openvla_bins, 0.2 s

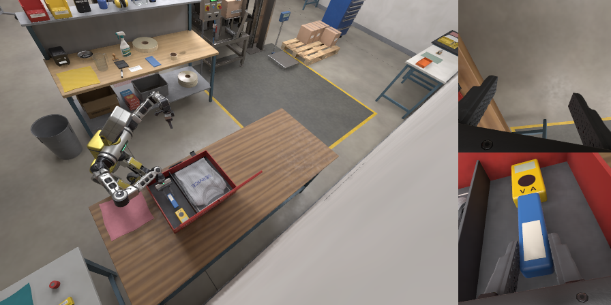R -425 317 1519, 45 89 10, -77 44 -45, 34. L -471 -240 1723, 4 61 79, -19 -77 61, 85. Base. Camera 1512, 13 -59 -80

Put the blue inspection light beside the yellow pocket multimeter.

129 130 128 127 128 128 0 128 128 128 128 128 128 197 128 128 128
